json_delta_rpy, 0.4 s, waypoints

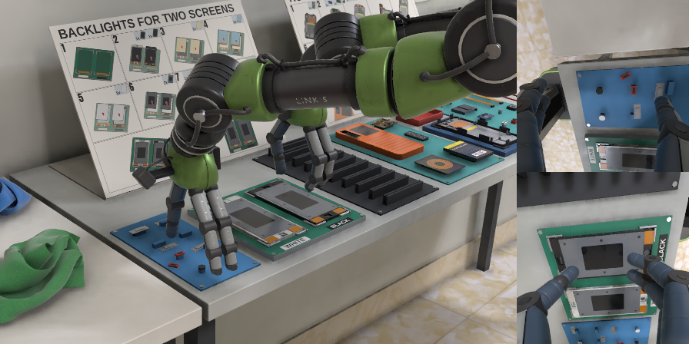R 432 67 863, 0 0 -100, -100 0 0, 59, tips 0 -39 146, 12 38 146, -12 37 147. L 376 323 845, -11 2 -99, 98 -17 -11, 126, tips 0 75 146, 12 -74 147, -12 -74 147. Base. Camera -379 924 1366, 67 -63 -39, -68 -73 3

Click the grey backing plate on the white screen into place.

{"right": {"position": {"x": -0.7, "y": -0.2, "z": 0.2}, "thumb": {"thumb_x": 0.0, "thumb_y": -0.3, "thumb_z": 0.0}, "index": {"index_x": 0.0, "index_y": 0.4, "index_z": 0.0}, "middle": {"middle_x": 0.0, "middle_y": 0.4, "middle_z": 0.0}}, "left": {"position": {"x": 3.4, "y": -3.6, "z": -15.9}, "rotation": {"roll": -0.2, "pitch": -0.2, "yaw": 0.0}, "thumb": {"thumb_x": 0.0, "thumb_y": -0.1, "thumb_z": 0.1}}, "base": {"forward": 0.1, "left": 0.0, "turn_left": 0.0}}
